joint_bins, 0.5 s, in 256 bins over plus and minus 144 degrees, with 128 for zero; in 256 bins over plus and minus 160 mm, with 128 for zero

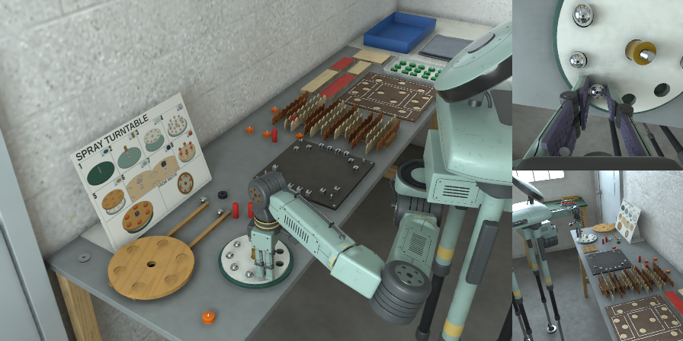R joints -87 98 75 123 -106 -98 -28, 579 155 37, 0 -1 -100, -19 -98 1, 22. Torso joints 605. Base. Camera 394 1103 992, 18 -81 -56, -98 -21 -1

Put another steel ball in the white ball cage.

129 129 126 127 126 127 128 60 128 128 128 128
